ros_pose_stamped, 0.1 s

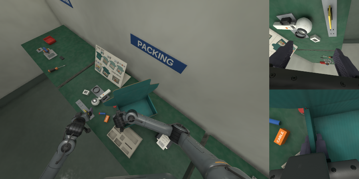R 376 112 128, 39 14 -91, 31 -95 -1, 14. L 389 373 194, 63 23 -74, -34 94 0, 94. Base. Camera 221 -4 899, 43 -3 -90, -6 -100 0
right_pose: {position: {x: 0.3764, y: 0.1118, z: 0.1280}, orientation: {x: -0.965, y: -0.154, z: -0.209, w: 0.038}}
right_gripper: {position: 0.0135}
left_pose: {position: {x: 0.3893, y: 0.3735, z: 0.1945}, orientation: {x: -0.161, y: 0.919, z: 0.062, w: 0.355}}
left_gripper: {position: 0.0940}
base: {forward: 0.0000, left: 0.0000, turn_left: 0.000}

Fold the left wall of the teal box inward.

right_pose: {position: {x: 0.4107, y: 0.1150, z: 0.1292}, orientation: {x: -0.976, y: -0.041, z: -0.216, w: 0.008}}
right_gripper: {position: 0.0093}
left_pose: {position: {x: 0.3895, y: 0.3731, z: 0.1945}, orientation: {x: -0.161, y: 0.919, z: 0.062, w: 0.355}}
base: {forward: -0.0001, left: -0.0001, turn_left: 0.000}
